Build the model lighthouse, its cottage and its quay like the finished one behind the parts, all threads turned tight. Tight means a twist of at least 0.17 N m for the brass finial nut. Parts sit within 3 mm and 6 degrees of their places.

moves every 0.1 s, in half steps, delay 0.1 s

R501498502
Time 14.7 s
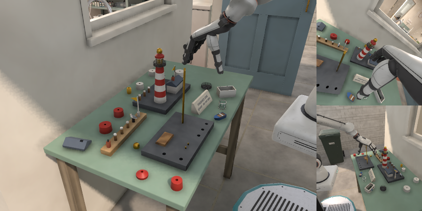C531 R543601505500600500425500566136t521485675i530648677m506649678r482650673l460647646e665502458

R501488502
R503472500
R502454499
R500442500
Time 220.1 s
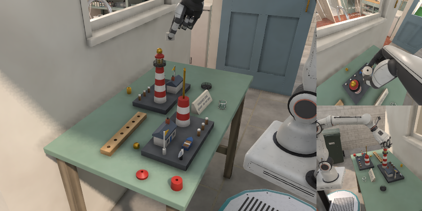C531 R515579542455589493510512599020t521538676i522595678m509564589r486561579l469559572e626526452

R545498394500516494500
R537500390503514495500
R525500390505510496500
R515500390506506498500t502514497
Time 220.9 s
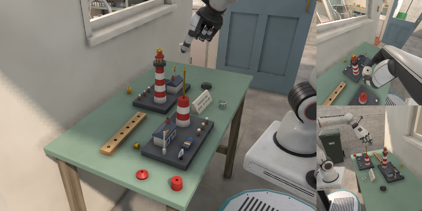C531 R526579497455589509524502597020t521538676i522595678m509564589r486561579l469559572e653530447

R495528422499484496500
R496538456499490493500
R497534481498494494500
R499516493497496497500
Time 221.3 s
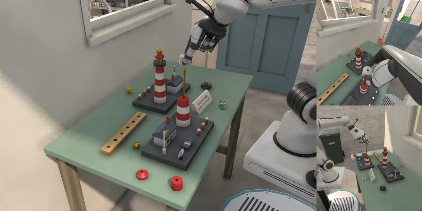C531 R525585483456590508516499599020t521538676i522595678m509564589r486561579l469559572e655530452

R502502499
hold
R501500502
hold
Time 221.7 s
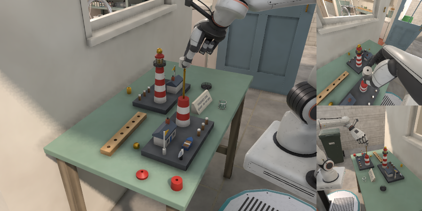C531 R525586482457590506515500599020t521538676i522595678m509564589r486561579l469559572e654530452

hold
R501500502
hold
hold
R501500502
hold
hold
Rt503513497i501487497
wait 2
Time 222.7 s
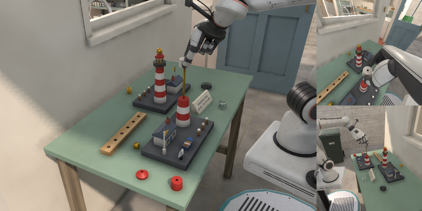C531 R525586482457590506515500599020t522538676i522595678m509564589r486561579l469559572e655530452

hold
hold
hold
R501502502
R501506502
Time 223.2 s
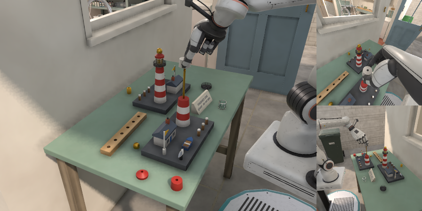C531 R525587482457590506515500599020t523538676i521595678m509564589r486561579l469559572e655530452

R501510502
R501510502
R501510502t500513497
R503510500
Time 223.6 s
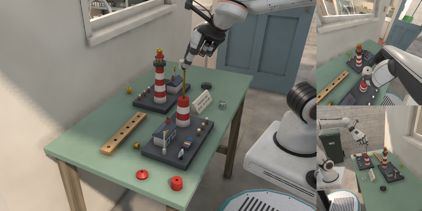C531 R525589482457590506515500599020t523538676i521595678m509564589r486561579l469559572e655530452

R503508500
hold
hold
hold
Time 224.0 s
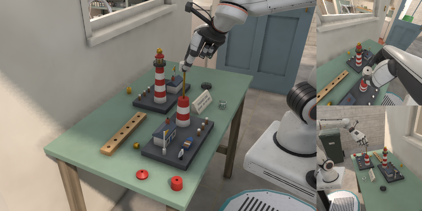C531 R525590482457590506515500599020t522538676i521595678m509564589r486561579l469559572e655530452

R501518502
R501540502
R501564502
R503580500
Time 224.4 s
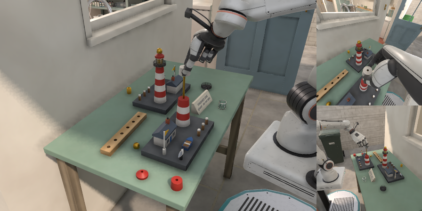C531 R525596482457590506515500599020t522538676i521595678m509564589r486561579l469559572e654530452

R503588500498500501500
R503586500
R503568500
R503550500
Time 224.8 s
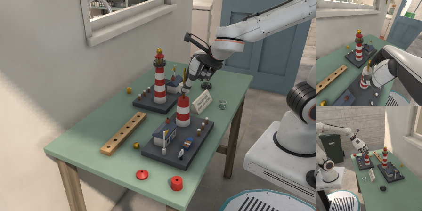C531 R525615482457590506515501599020t522538676i521595678m509564589r486561579l469559572e651529451

R503532500
R503518500
R503508500
hold
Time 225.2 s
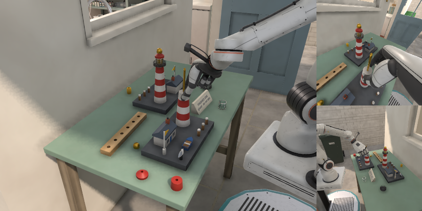C531 R525621482456590506515501599020t522538676i521595678m509564589r486561579l469559572e648528451

hold
R501502502t500507499i501493499
R501500502t499500500i500499500
Rt500499500i500501500
Rt500499500i500502500
Rt500498500i500502500
R503496500t500497500i500503500
R511480501t500493500i500506500m500498506r500497504l501498504
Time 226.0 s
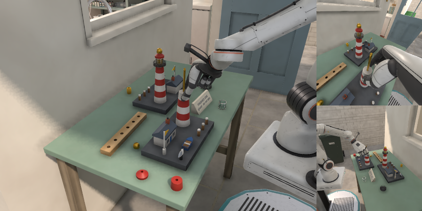C531 R525621482457590506515501599024t522536676i521598678m509564589r486561579l469559572e648528451

R520462498m500499508r500496505l500498504
R524452497m500500508r500497509l501497508
R521456497m499500509r500499506l500499505
R513474499m499499507l501499503
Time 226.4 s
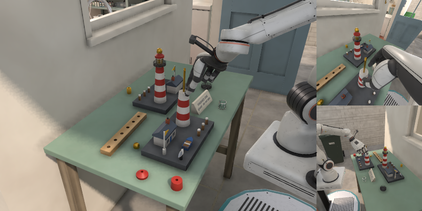C531 R529613482456590506515501599032t522529676i521603678m509563598r486557587l469556579e654530452

R503490500m500499505r500500503l501500502
Rm500500503r500500503l501500502
Rr500500503l500500502
R503498500r500500503l500500503
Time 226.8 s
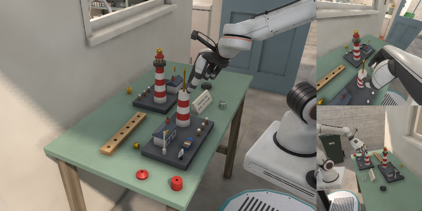C531 R530611481457590506515501599032t522529676i521604678m509562604r486557591l470556582e657531452

R511492485t500503500i500496499m500500499r500500501l501500502
R522486465t500501500i500499500m500500501r500500502l501500502
R527496439500502497500t500502500i500497500m500500501r499500500
R526512421t500499500i500501500r500500501
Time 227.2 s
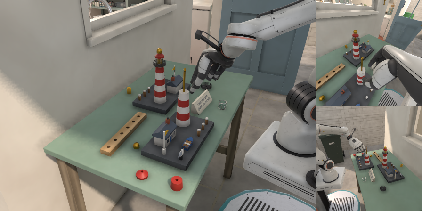C531 R533609476456590506516501599030t522531676i522603678m509562605r486557594l470556584e659532454

R524528409499502496500
R522536406498502494500
R515540402498502494500
R506542401498502494500
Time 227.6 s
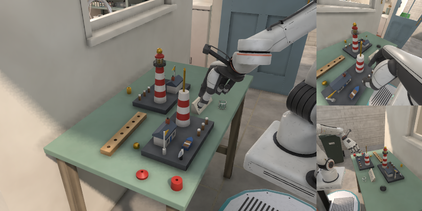C531 R538615457459591508518500598031t522530676i522603678m509562606r486557594l470556585e654530460

R496542402496502495500
R485544404495500494500
R473542409
R463542413
